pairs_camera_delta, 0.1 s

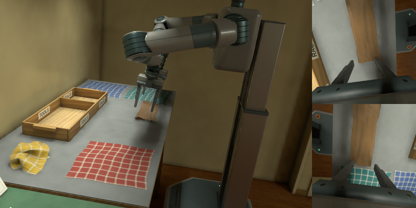R -31 -60 1749, -24 91 35, -96 -27 5, 79. L -63 15 1534, -24 91 33, 96 27 -5, 80. Base. Camera 604, 10 -94 -34

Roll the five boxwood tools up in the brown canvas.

R: position x=-17 y=+14 z=+5 rotation rx=-1.6 ry=+2.4 rz=-7.4 | L: position x=-15 y=+12 z=+12 rotation rx=-0.3 ry=+2.5 rz=-7.2 | base forward=+0 left=+0 turn_left=+0.0
